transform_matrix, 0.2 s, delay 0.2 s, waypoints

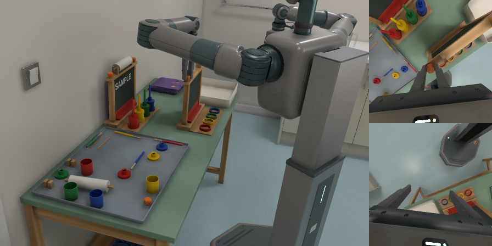R 423 -385 1110, 1 0 -100, 0 100 0, 128. L 602 55 1053, -1 0 -100, 4 -100 0, 28. Base. Camera -665 1206 1671, 66 -60 -46, -65 -76 6
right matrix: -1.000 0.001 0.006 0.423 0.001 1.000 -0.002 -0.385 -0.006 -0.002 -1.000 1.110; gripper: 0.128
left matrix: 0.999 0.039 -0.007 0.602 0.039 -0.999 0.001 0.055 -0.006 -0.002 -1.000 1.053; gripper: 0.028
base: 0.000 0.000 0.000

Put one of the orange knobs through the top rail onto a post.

right matrix: -1.000 0.001 -0.001 0.423 0.001 1.000 0.000 -0.385 0.001 0.000 -1.000 1.110
left matrix: 0.615 -0.788 -0.003 0.602 -0.788 -0.615 0.007 0.055 -0.008 -0.002 -1.000 1.052; gripper: 0.018
